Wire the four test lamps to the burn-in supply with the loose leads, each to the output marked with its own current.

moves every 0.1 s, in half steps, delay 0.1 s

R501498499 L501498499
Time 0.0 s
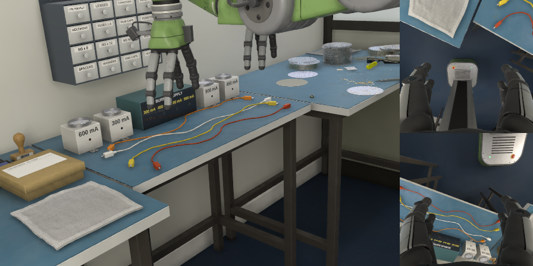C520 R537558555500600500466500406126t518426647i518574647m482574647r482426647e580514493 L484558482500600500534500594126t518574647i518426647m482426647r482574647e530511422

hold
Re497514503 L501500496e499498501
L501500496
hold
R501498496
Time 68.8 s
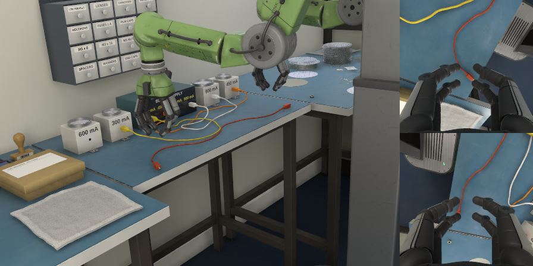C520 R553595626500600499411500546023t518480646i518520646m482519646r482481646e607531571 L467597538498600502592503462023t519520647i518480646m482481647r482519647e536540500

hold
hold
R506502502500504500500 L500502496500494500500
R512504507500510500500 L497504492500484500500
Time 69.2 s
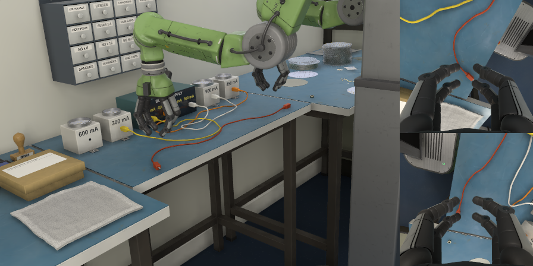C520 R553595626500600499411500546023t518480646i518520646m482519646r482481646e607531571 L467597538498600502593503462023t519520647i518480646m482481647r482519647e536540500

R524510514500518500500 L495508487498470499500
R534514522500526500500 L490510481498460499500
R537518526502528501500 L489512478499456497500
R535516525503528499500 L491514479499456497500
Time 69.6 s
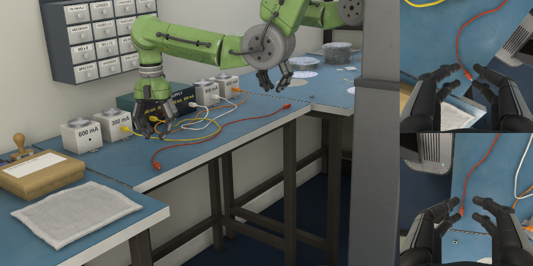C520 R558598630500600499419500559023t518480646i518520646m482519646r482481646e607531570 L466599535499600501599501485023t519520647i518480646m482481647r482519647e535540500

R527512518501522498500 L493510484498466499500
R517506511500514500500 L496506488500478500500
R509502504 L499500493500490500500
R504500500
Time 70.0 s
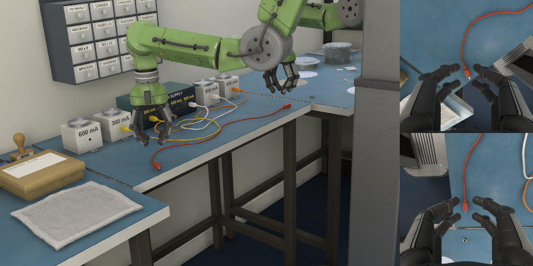C520 R563600634500600499428500570023t518480646i518520646m482519646r482481646e607532570 L464601532500600500600500507023t519520647i518480646m482481647r482519647e534541500

L500498500500500500500
hold
hold
L503500499
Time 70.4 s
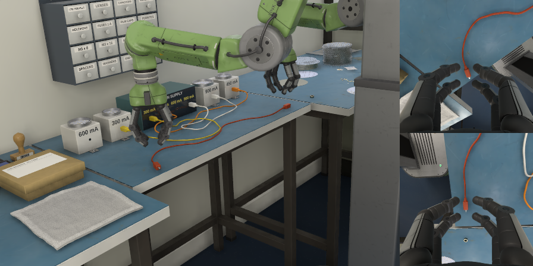C520 R563601633500600500428500570023t518480646i518520646m482519646r482481646e607532570 L464601532500600500600500507023t519520647i518480646m482481647r482519647e534541500

hold
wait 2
R503510499e500492500 L501508498e500486500
R503524499 L502522496e500488500
R504540500 L503540497e503500499
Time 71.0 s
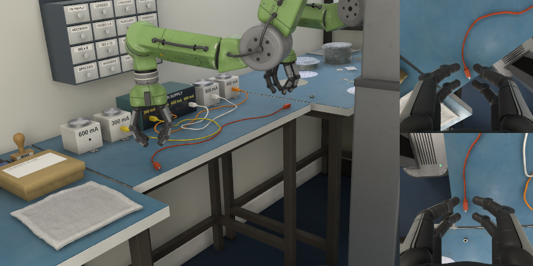C520 R563602633500600499428500569023t518480646i518520646m482519646r482481646e607531571 L464602532500600500600500507023t519520647i518480646m482481647r482519647e534539500

R506552496503498499500 L504554495
R505546498 L502548494
R503536499 L502538496
R503528499 L503530497
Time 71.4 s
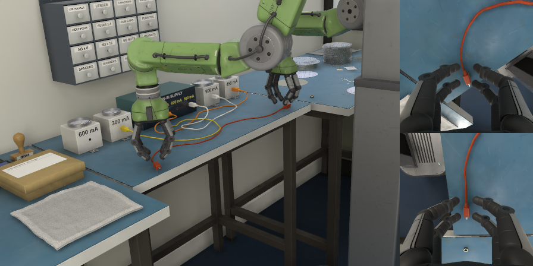C520 R564612633501600500427500569023t518480646i518520646m482519646r482481646e607534571 L464612531500600500600500507023t519520647i518480646m482481647r482519647e534541500

R503520499 L501518498
R501510498 L501506498
R501504498
hold
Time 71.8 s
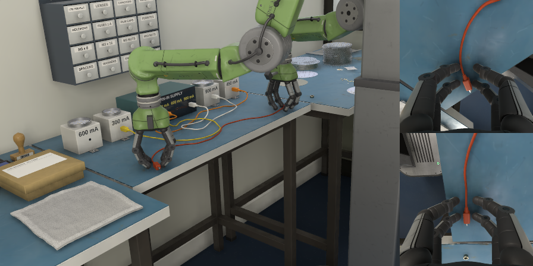C520 R564616633500600501427500569023t518480646i518519646m482519646r482481646e606534571 L464616531500600500600500507023t519520647i518480646m482481647r482519647e534541500

hold
Rt500501500
Ri500500501
Rm500501500
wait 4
Rt500502500i500498500m500498500r500502500 Lt500498500i500502500m500502500r500497500
Rt500504500i500495500m500495500r500505500 Lt500495500i500505500m500505500r500495500
Rt500504500 Lt500495500
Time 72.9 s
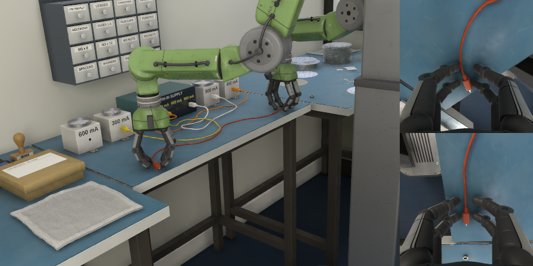C520 R564616633500600501428500569020t518482646i518518646m482519646r482481646e606534571 L464616531500600500600500507021t519519647i518481646m482481647r482519647e534541500

Rt500504500i500495500m500495500r500505500 Lt500495500i500505500m500505500r500494500
Rt500504500i500495500m500495500r500505500 Lt500495500i500505500m500505500r500494500
R504502495498498499500t500504500i500494500m500495500r500505500 Lt500495500i500505500m500505500r500494500
Rt500504500m500499500r500500499 Lt500495500i500505500m500501500r500498499
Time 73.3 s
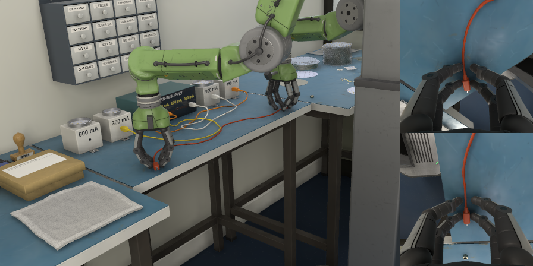C520 R564615634500600501428499569013t518487646i518516647m482514647r482486647e606534571 L464616531500600500600500507009t519512647i518487647m482486647r482515648e534541500

Rt500504500i500493499m500500499r500500499 Lt500495500i500505500
Rt500504500i500493499m500500499 Lt500495500i500505500m500500499
Rt500504500i500493499 Lt500495500i500506500
R503502497t500504500i500494499r500500501 Lt500495500i500506500
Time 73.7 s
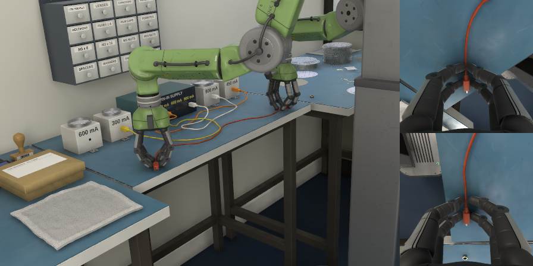C520 R564615633500600500427500568003t518492646i518511647m482514646r482486646e606534571 L464616531500600500600500507000t519506647i518491647m482486647r482515647e534541500

Rt500504500i500494500r500500501 Lt500494499i500507499
Rt500505500 Lt500496499i500503499
Rt500505499i500493499r500500499 Lt500489494i500516492m500513495r500486495
Rt500506499i500492499r500500499 Lt500480489i500528484m500525488r500474488
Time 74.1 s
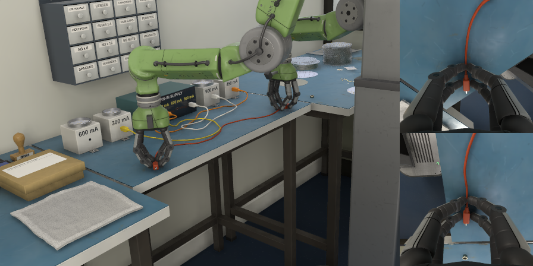C520 R564615633500600500427500568000t518494648i518510648m482514646r482485647e606534572 L464615531500600500600500507000t519506648i518492648m482486647r482514647e534541500

Rt500505498i500492497m500496499r500507498 Lt500474483i500537475m500534480r500466480
Rt500514492i500479489m500483492r500519492 Lt500475484i500536476m500533481
Rt500523486i500468480m500471485r500531484
Rt500526484i500463476m500467481r500533481 Lr500468481
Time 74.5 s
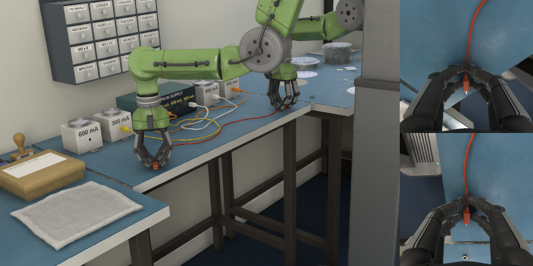C520 R564615633500600500427500568000t518496647i518508648m482513646r482488646e606534571 L464616531500600500600500507000t519503646i518493647m482488646r482512646e534541500

Ri500465477 Lt500477486
Rt500523486
hold
hold
R502494496 L500488500500506500500
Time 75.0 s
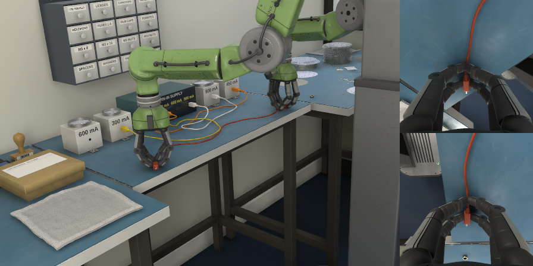C520 R564615633500600500427500568000t518497646i518508647m482513646r482490646e606534572 L464616531500600500600500507000t519503646i518493647m482488646r482512646e534541500

R498482495500496500500 L495472502500514500500
R491460494500492500500 L487450505500526500500
R486444492500490500500 L484440508500536500500
R481432492500490500500 L484456508500544500500
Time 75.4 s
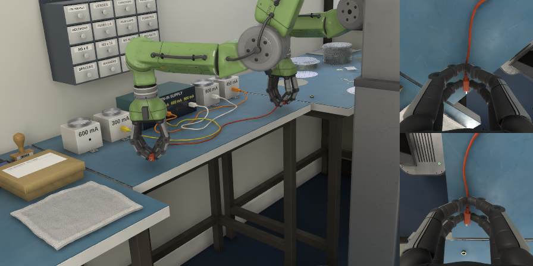C520 R562608632500600500424500565000t518497646i518507647m482513646r482490646e607533571 L462607532500600500599500489000t519503646i518493647m482488646r482512646e532540501

R479432489500486500500 L488478508499550502500
R469442485500478500500 L489492506497554501500
R461454484500470500500 L489494506498554499500
R454474479498462499500 L486496507500554500500
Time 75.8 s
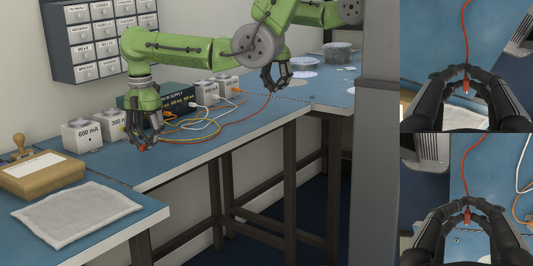C520 R555596630500600501415499552000t518497646i518507647m482513646r482490646e606530571 L459604534500600499588500453000t519503646i518493647m482488646r482512646e529539502

R447488476498458499500 L485496509499554502500
R443494475500454500500 L485496509499554502500
R443496475500454500500 L486496507500554500500
R444498473500454500500 L486498507500552500500
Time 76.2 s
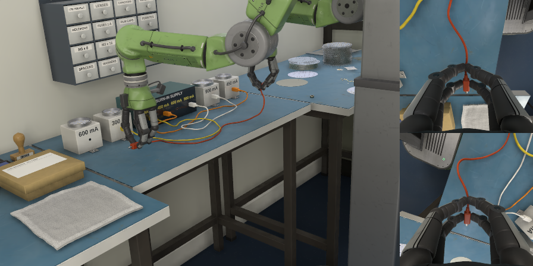C520 R543594624501600501402501522000t518497646i518507647m482513646r482490646e602530574 L455603536499600499562500422000t519503646i518493647m482488646r482512646e526538504

R444498473499454502500 L484498507500552500500
R441498474499454502500 L484498508499554502500
R440496473499454502500 L484496508499554502500
R438498473500454500500 L485496509499554502500
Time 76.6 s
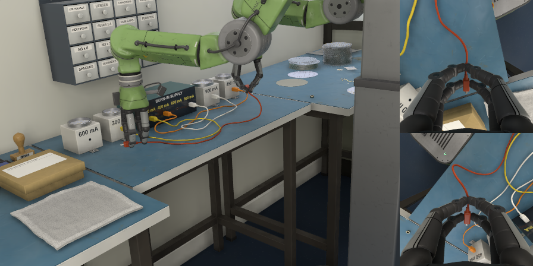C520 R530594619500600501401500487000t518497646i518507647m482513646r482490646e596530577 L452603538498600500527500404000t519503646i518493647m482488646r482512646e523537506

R436498472500454500500 L484496508502554501500
R436496472499454502500 L484498508502554501500
R439496471499454502500 L484498508499552502500
R442504472501454503500 L486500507499552502500
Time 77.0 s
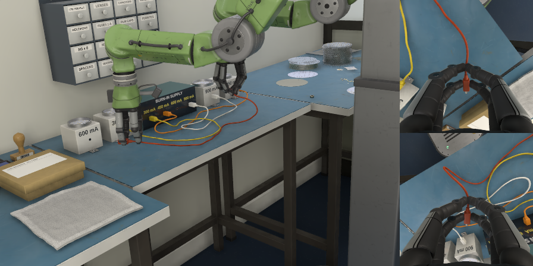C520 R516593613500600501411501454000t518497646i518507647m482513646r482490646e587529580 L448603540498600501488500401000t519503646i518493647m482488646r482512646e519536507

R448512474501456503500 L486500507499554502500
R453526477499462502500 L483502504499554502500
R457538478499470502500 L481506503500554500500
R467548480500476500500 L480514501502550501500
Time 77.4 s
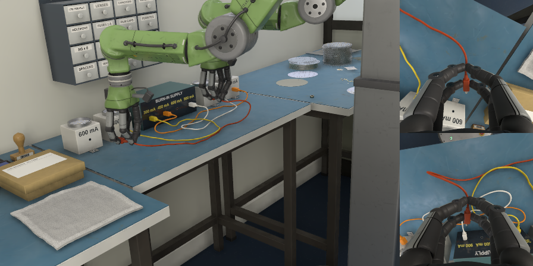C520 R505599608499600501428500431000t518497646i518507647m482513646r482490646e578529581 L444604541498600501450500413000t519503646i518493647m482488646r482512646e516535509

R476550484500480500500 L479518498501546503500
R486538488499484502500 L484516496499536502500
R492522493501490503500 L493510497500522500500
R497510497501496503500 L499504497500510500500
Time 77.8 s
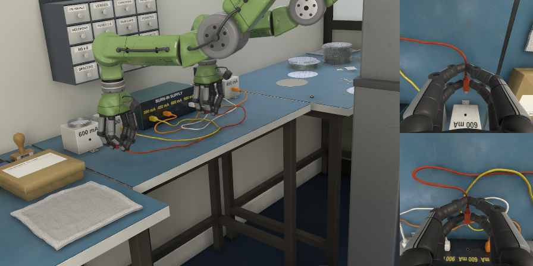C520 R501607605499600501436501423000t518497646i518507647m482513646r482490646e574530581 L440608541498600502429500430000t519503646i518493647m482488646r482512646e512534509

L503500499
hold
hold
R503498499
hold
